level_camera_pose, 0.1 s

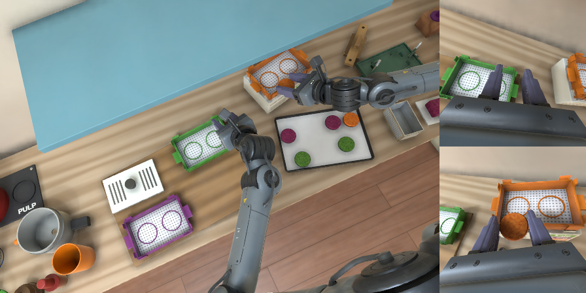R 142 812 493, -60 58 56, 68 0 73, 51. L -59 801 374, -45 59 67, 83 0 56, 36. Base. Camera 959, -8 94 34, 100 8 0
R535703373440558556568500573051 L485700344455559567583500556036 B500500500

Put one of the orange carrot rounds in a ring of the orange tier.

R528702383442558557570500571047 L478702335456559568584500554036
